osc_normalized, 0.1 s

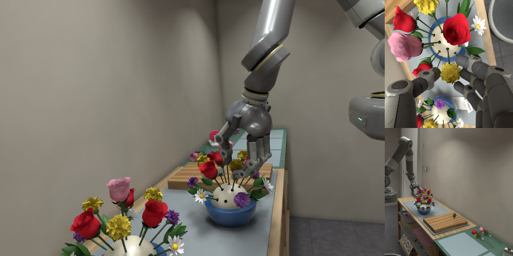R 463 164 210, 32 -19 -93, -86 35 -37, 37, tips 0 -28 175, 30 21 176, 0 33 179, -30 22 177. Base. Camera 321 837 426, 35 -92 -16, -94 -34 -9

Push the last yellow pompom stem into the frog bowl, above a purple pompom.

[0.001, -0.004, -0.009, 0.000, 0.000, 0.000, 0.70, 0.000, 0.000, 0.000, 0.000, 0.000, 0.000, 0.000, 0.000, 0.000, 0.000, 0.000, 0.000, 0.000, 0.000, 0.000]
